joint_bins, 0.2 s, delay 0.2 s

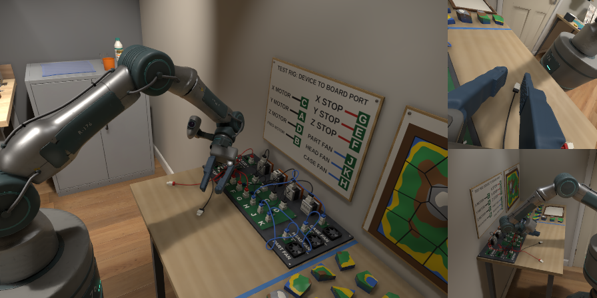R joints -39 55 77 -23 103 -26, 456 227 84, -35 -78 -51, -93 35 9, 29. Torso joints 159. Base. Camera 431 -500 628, 9 87 -49, 100 -8 5

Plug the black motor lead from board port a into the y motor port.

128 133 127 129 126 129 82 128 128 128 128
